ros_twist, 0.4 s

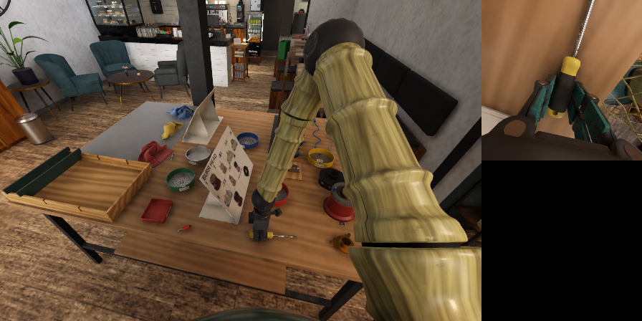R 552 -225 24, 0 1 -100, -95 31 0, 32. Base. Head -16 40. Camera 132 -24 818, 74 -21 -64, -27 -96 0

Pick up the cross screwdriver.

twist: {linear: {x: 0.001, y: -0.004, z: 0.040}, angular: {x: 0.00, y: 0.00, z: 0.00}}
gripper: {position: 0.000}
cmd_vel: {linear: {x: 0.000, y: 0.000}, angular: {z: 0.000}}
head: {pan: 0.00, tilt: 0.00}
